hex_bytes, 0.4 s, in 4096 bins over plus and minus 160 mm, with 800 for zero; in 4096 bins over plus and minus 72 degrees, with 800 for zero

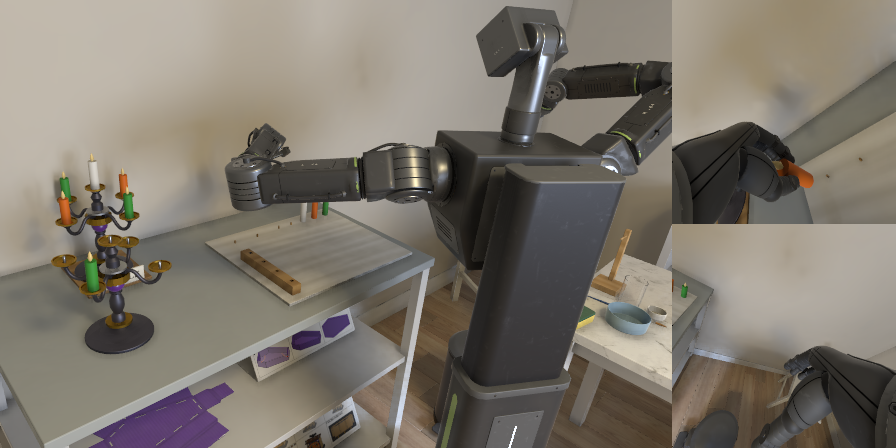R 558 359 1463, 0 100 0, -24 0 97, 81, tips 13 -10 103, 18 89 104, 3 90 105, -11 90 102, -24 88 86. L -213 543 1341, -1 100 1, 81 1 -58, 12, tips 13 -27 104, 20 -52 105, 6 -52 105, -8 -35 48, -18 -34 44. Base. Camera 1543, 4 42 91, 100 -9 0

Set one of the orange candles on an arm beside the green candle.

8047FF7FF8008008000008008008008008008008008008008008008008008008003687FD6D5807805797FF78008008008008008008008008007FA7F57F17FC7F47F3800800800
